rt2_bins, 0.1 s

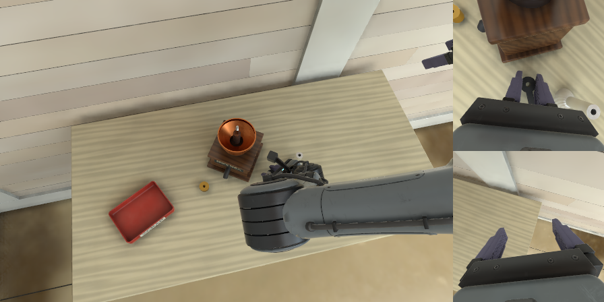R 338 -255 265, 49 -2 -87, 8 -100 6, 94. L 362 305 40, 52 10 -85, 18 -98 0, 27. Base. Camera 165 598 955, 34 -22 -92, -55 -84 0

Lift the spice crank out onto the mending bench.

0 128 128 128 128 128 128 0 128 128 123 128 128 128 255 128 128 128
